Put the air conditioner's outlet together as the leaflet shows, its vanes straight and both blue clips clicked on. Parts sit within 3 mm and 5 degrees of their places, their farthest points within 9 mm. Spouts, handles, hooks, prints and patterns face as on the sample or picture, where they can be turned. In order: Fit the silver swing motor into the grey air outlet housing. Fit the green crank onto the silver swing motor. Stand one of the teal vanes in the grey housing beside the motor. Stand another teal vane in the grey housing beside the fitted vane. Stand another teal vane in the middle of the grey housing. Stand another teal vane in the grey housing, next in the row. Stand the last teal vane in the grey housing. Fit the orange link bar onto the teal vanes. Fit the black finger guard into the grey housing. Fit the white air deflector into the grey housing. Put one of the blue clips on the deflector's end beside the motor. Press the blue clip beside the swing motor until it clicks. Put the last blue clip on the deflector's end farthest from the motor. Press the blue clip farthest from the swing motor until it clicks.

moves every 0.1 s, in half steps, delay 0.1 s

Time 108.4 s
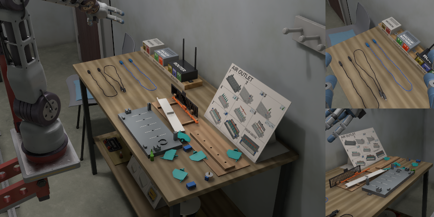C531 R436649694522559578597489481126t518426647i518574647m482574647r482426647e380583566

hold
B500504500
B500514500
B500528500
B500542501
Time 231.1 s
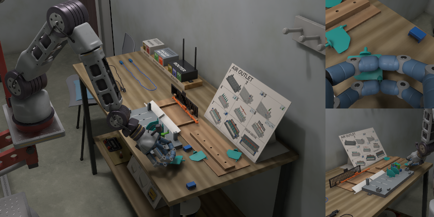C531 R505733544575563479473500404000t518493630i518506630m482507631r482493631e419611583

hold
hold
R498486504499500497500
R499466508497500497500
R495434522496498494500
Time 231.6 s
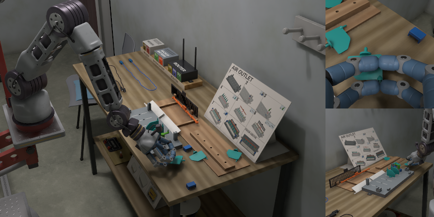C531 R505732544575563479473500404000t518493630i518506630m482507631r482493631e419610584

R493410536492494492500
R486400557485484500500
R485408570475474513500
R483424573464466524500
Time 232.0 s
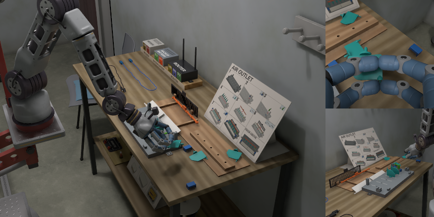C531 R503716551578559479477495403000t518493630i518506630m482507631r482493631e409600592

R485446570458460532500
R487462566455458537500
R486472562455458539500t500501499i500498499
R487478560455458539500
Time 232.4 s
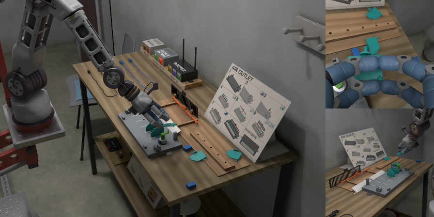C531 R499703566571568480507466406000t518493630i518506630m482507631r482493631e397591605

R490484559457458538500
R491490557457460538500
R491496557457460538500
R489498556455458539500
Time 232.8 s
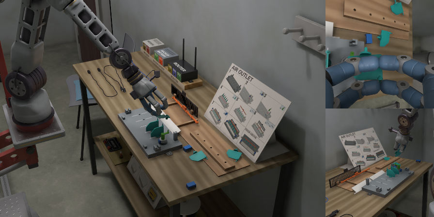C531 R496700577557578475543446428000t518493630i518506630m482507631r482493631e393588613

R489502556457458540500
R490504554457460540500
R490508554457460540500
R491510555457460540500
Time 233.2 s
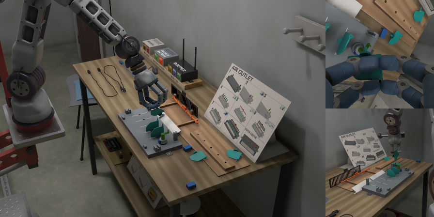C531 R493700588544582464574444463000t518493630i518506630m482507631r482493631e394588619

R491514555457462540500
R490520554456462542500
R489526556456462542500
R488534558458462543500
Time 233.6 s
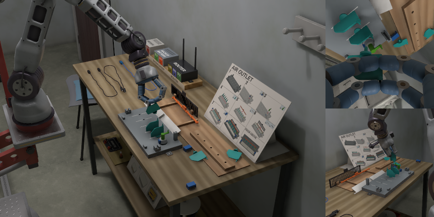C531 R491703599533579449593463502000t518493630i518506630m482507631r482493631e399591626

R488546562461464540500
R486566562472472534500
R488580558486480527500
R491572540495490517500
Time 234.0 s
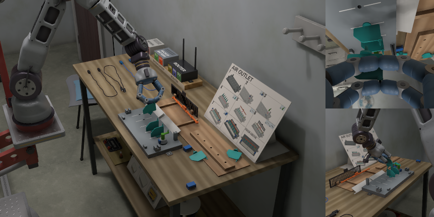C531 R488712611527572436595493531000t518493630i518506630m482507631r482493631e410596636

R495550522498496510500
R497524507
R499508502
R500502500502500501500
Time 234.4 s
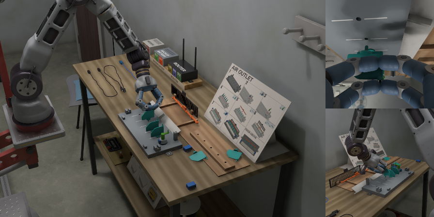C531 R487723616524572435593502536000t518493630i518506630m482507631r482493631e418602641

hold
hold
hold
R500502500496500498500
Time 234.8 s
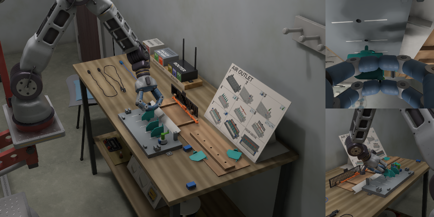C531 R487723616523573435593502536000t518493630i518506630m482507631r482493631e418602641

R500506500494500498500
R497512501488500497500
R497514501486500496500
R497514501486500496500
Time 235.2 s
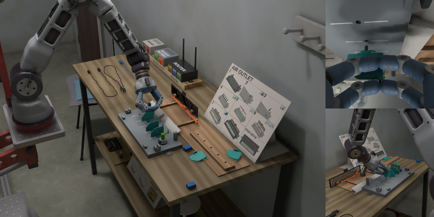C531 R486725616524568431593503536000t518493630i518506630m482507631r482493631e419603643

R500512500493500497500
R500512500496500498500
R500512500
R500512500
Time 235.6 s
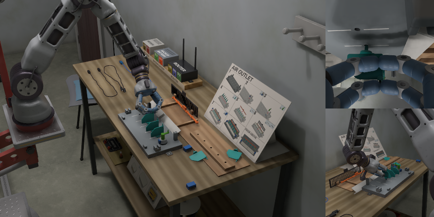C531 R486727616526564428593503536000t518493630i518506630m482507631r482493631e422606645

R500512500
R500510500
R500506500
R500504500
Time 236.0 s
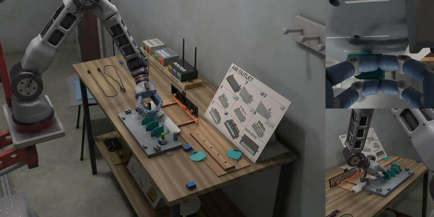C531 R486729616526565428593503536000t518493630i518506630m482507631r482493631e424608646

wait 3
Rt500500499i500499499m500498499r500501499
Rt500497500i500503500m500502499r500497499
Rt500493501i500508500m500507500r500493500
Rt500492501i500510500m500509500r500492500
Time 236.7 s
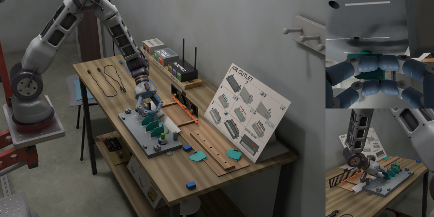C531 R486730616526565428593503536000t518492630i518506630m482507630r482492630e424608646

Ri500508501
hold
hold
hold
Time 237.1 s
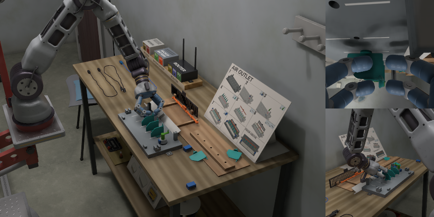C531 R486730616526565428593503536016t518484631i518516631m482516630r482485630e424608646

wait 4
R500494500
R500486500
R500472500
R500460500
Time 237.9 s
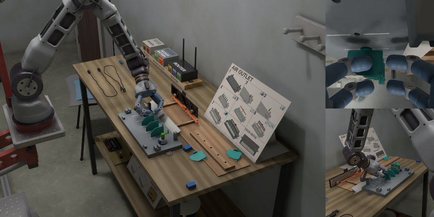C531 R486728616526565428593503536016t518484631i518516631m482516630r482484630e423607646

R505448493504502500500
R515446480510504502500
R541458446524508506500
R568478414535510509500
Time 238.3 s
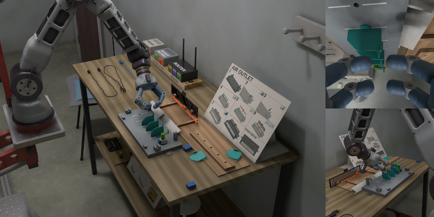C531 R488718614524568431594502534016t518484631i518516631m482516630r482484630e417602642

R584498392540508509500
R584510391538504503500
R582518392533498499500
R580524391530494496500
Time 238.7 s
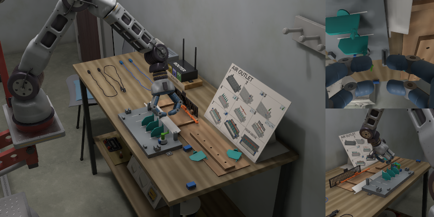C531 R505718594517585450596498530016t518484631i518516631m482516630r482484630e421603626

R579530393526490491500
R578536394523486488500
R572542405517484486500
R564546417513484486500
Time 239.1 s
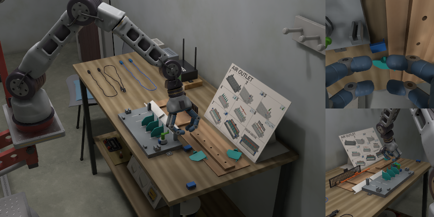C531 R521724573525591467593487535016t518484631i518516631m482516630r482484630e430610611

R544540443507486490500
R526532465505490493500
R510516487502494496500
hold
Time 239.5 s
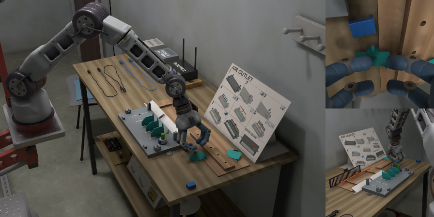C531 R530732562533591475589480542016t518484631i518516631m482516630r482484630e436619601

hold
R499502502
hold
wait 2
R498508499500502500500
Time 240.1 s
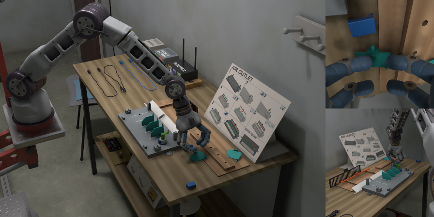C531 R530732562533591475588479542016t518484631i518516631m482516630r482484630e436619600

R496518500500504500500
R494528499
R496532498500502500500
R498528499
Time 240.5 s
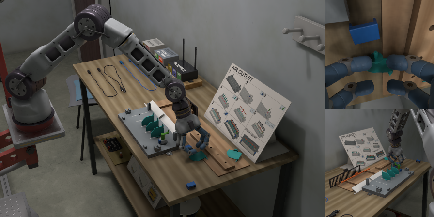C531 R529736562533591474589479541016t518484631i518516631m482516630r482484630e437620600

R500518500
hold
hold
Rt500503500i500498500m500499500r500501500
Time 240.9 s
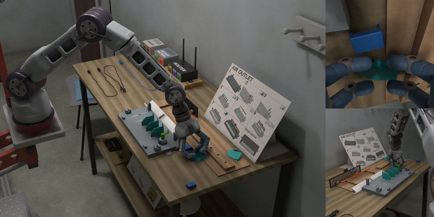C531 R529739562533591474589479540016t518484631i518516631m482516630r482484630e438622600

Rt500506500i500495500m500495500r500505500
hold
Rt501504500i500495500m500495500r500505500
Rt501503500i500495500m500495500r500505500
Rt500503500i500495500m500495500r500505500
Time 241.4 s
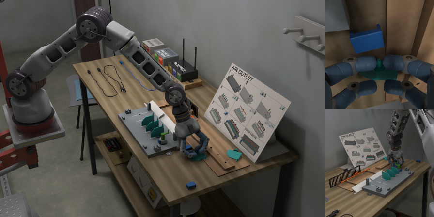C531 R529739562533591474589479540006t518489631i518511631m482512630r482489630e438622600

Rt500504500i500495500m500495500r500505500
Rt500499499i500500499m500495500r500505500
Rt500503497i500494496m500496497r500504497
Rm500496497
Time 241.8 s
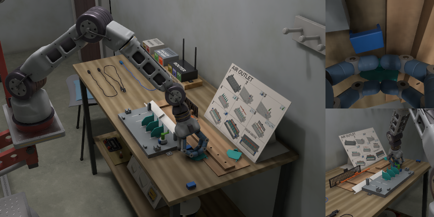C531 R529739562533591474589479540001t519491632i518509632m482507631r482493631e438622600

Rt500504498i500493497m500495497r500505497
Rt500504498m500495497r500505497
Rt500505498i500492496m500494497r500506497
R500496500
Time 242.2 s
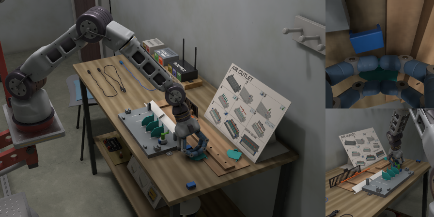C531 R529739562533591474589479540000t519491630i518508631m482506630r482494630e438622600

R500492500t500506497i500491495m500493496r500507496
R500486500i500490494m500492495r500508495
R500484500t500507496i500489493m500491495r500509495
R500488500
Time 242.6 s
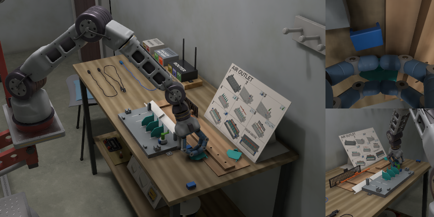C531 R529738562533591474589479540000t519492631i518508631m482506630r482494630e438622600

Rt500508495i500487492m500490494r500510494
Rt500509494i500486491m500489493r500511493
hold
Rt500510494i500484490m500487492r500513492
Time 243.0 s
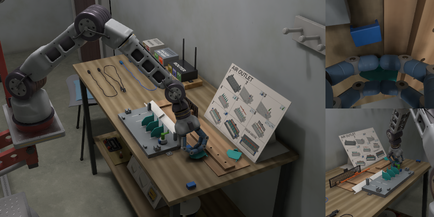C531 R529736562533591474589479540000t519492631i518508631m482506630r482494630e437621600

R501500498502504501500
R499500497502510501500t500511493i500483489m500486491r500514491
R498500495501518503500t500511492i500482488m500485490r500515490
R496500494503528503500
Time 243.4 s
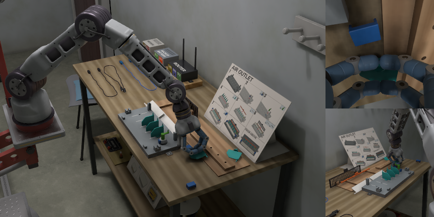C531 R529736562531591473591479536000t519492631i518508631m482506630r482495630e438621600

R496500494505536504500t500512491i500481486m500484489r500516489
R497500492505538504500i500480485m500483488r500517488
R497500492505538504500t500513491m500482488
R496500489505538504500t500514490i500479484m500482487r500518487
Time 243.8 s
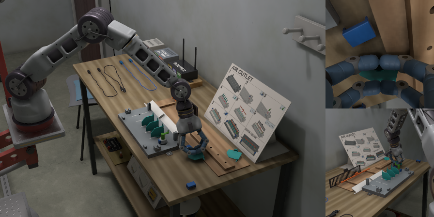C531 R528736560522593470597481513000t519492631i518508631m482506630r482495630e440623600

R495500491505540504500
R495502491504540506500t500515489i500477483m500480486r500520486
R497500492504538506500
R496500489504538506500t499516488i500476481m500479484r500521484
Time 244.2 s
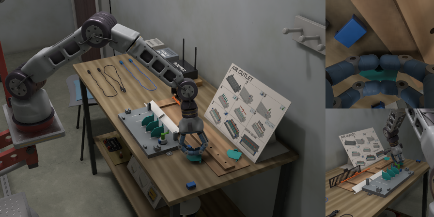C531 R526736558510594469598485485000t519492631i518508631m482506630r482495630e442627600

R496502489505538504500
R496502489505538504500t499516487i500475480m500478483r500521483
R495502491505538504500
R495500491505538504500
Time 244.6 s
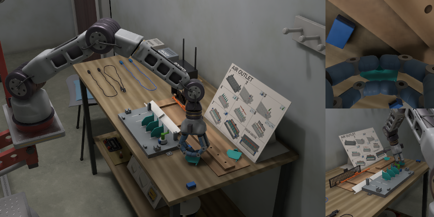C531 R525737556498596471591489459000t518492631i518508631m482505630r482495629e446632599

R497504492503532503500
R500512496
R500518500
R500514500500500500500
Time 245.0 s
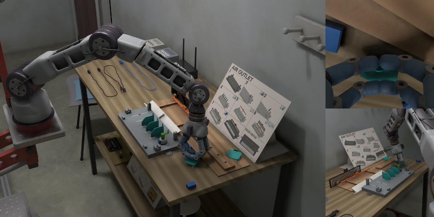C531 R525738555492596474582492443000t518492631i518508631m482505630r482495629e448637597

R500508500
hold
hold
Rt501509494i500486491m500488492r500512492
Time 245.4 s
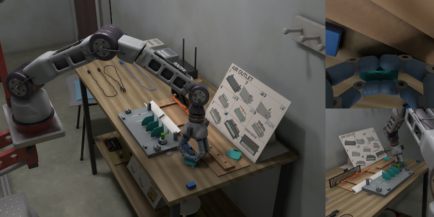C531 R525739555492596474582492443000t517492631i518508631m482505630r482495629e448638597

Rt500500501i500499500m500499500r500501500
Rt500499500i500501500m500500501r500500501
Rm500501500r500499500
Rt500498499i500502500
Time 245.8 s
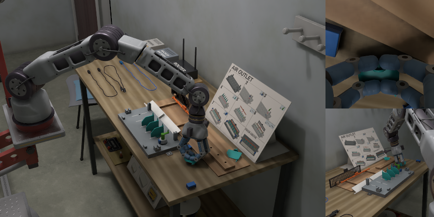C531 R525740555492596474582492443000t518491632i518508632m482507631r482494631e449638597

Ri500502500m500501499r500499499
Rt500495500i500505500m500505500r500495500
Rt501493500i500508499m500508500r500491500
Rm500508500r500491500
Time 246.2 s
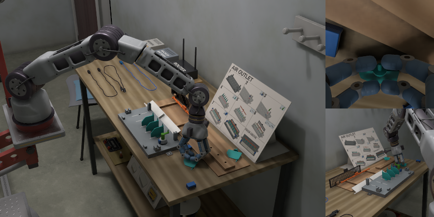C531 R525740555492596474582492443007t518488631i518511631m482510630r482491630e449638597

Rm500506500
hold
hold
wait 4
R500494500
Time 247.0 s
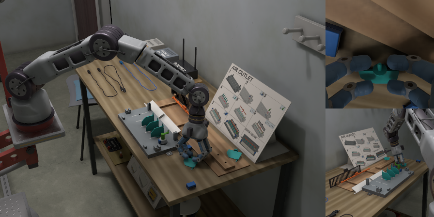C531 R525740555492596474582492443018t519483631i518517631m482517631r482484630e449638597

R500486500t500502500i500498500m500498500r500501501
R501474498509500495500t500503499i500497499m500497499r500502499
R501470494521498487500t500505498i500494498m500494498r500505498
R497472486540498478500t500501500i500499500m500499500r500501500
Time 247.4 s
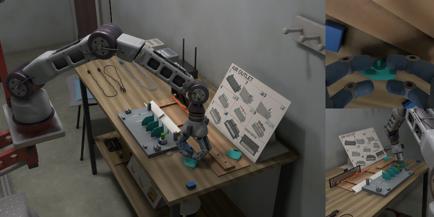C531 R525736555494597477582492443014t519485630i518515630m482515630r482485630e448637596

R497482481555496469500
R498486475562496462500t500498501i500502501
R500490474565496461500
R500492474565496461500
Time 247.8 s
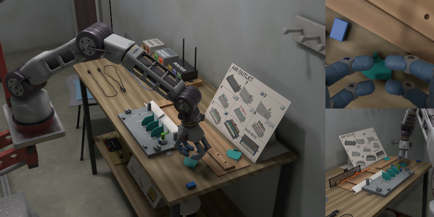C531 R525732552515598513582495443013t519485631i518514630m482514630r482485630e440632585

R502494475565496461500
R501496477562496463500
R502500481556496466500
R499504487542498474500
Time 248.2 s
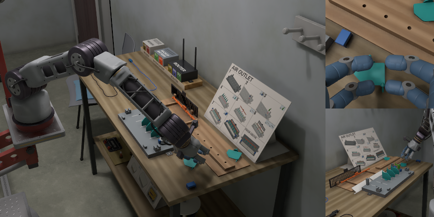C531 R526730549536577552583499445014t519485631i518515630m482514630r482485630e436640569

R500504491527500483500
R501502498515500491500
hold
hold
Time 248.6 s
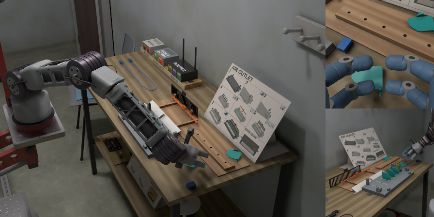C531 R526730547543563565583500445014t519485631i518515630m482514630r482485630e435648561

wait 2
R497510497
R494522493500502500500
R493534491500504500500
R494538493500504500500
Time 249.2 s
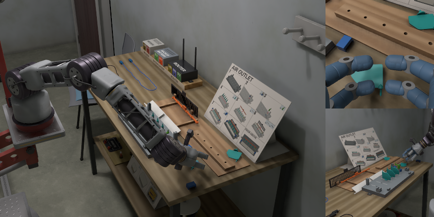C531 R526733547543563565583500445014t519485631i518515630m482514630r482485630e435649560

R497532497
R499520497
hold
hold
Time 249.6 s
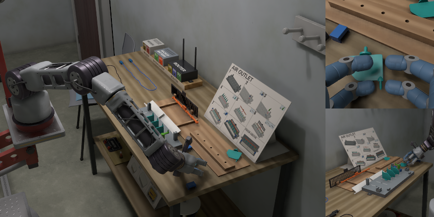C531 R525738546544563564582500443014t519485631i518515630m482514630r482485630e435652559

Rt500503500i500499501m500499501r500501501
Rt500506500i500495500m500496500r500505500
R500504500
R500504500t500504500i500495500m500495500r500505500
Rt500504500i500495500m500496501r500504501
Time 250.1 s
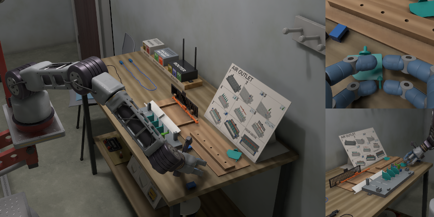C531 R525738546544563564582500443004t519490631i518511631m482511630r482488630e435652559

Ri500495500m500496501r500504501
Rt500504500i500495500m500496501r500505501
Rt500503500m500495500r500505500
Rt500501499i500497498m500497499r500503499
Rt500501498i500496497m500497498r500503498
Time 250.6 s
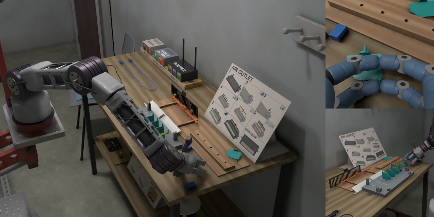C531 R525738545544563564582500443000t519494632i518507632m482507631r482493631e435652559

hold
R499504502
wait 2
R499502502
R499498502
R500486500
R500474500
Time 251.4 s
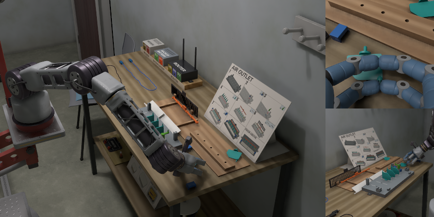C531 R525738546544563564582500443000t519493630i518506630m482507631r482493631e435652559

R500470500
R500478500
R500486500i500497498
hold
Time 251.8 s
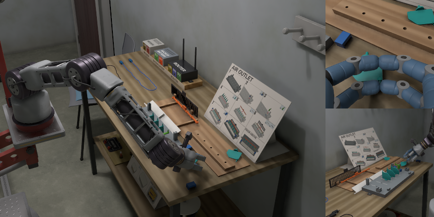C531 R525733546544563564582500443000t519493630i518506630m482507631r482493631e434649560

hold
hold
R500506500
R500512500t500501499
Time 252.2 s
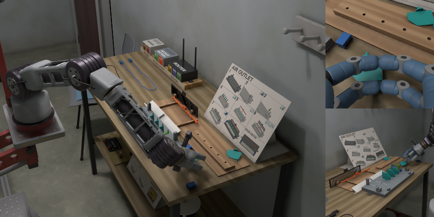C531 R525733546544563564582500443000t519493630i518506630m482507631r482493631e434648560

R500520500i500498498
R500524500
R500522500i500498499
R500516500
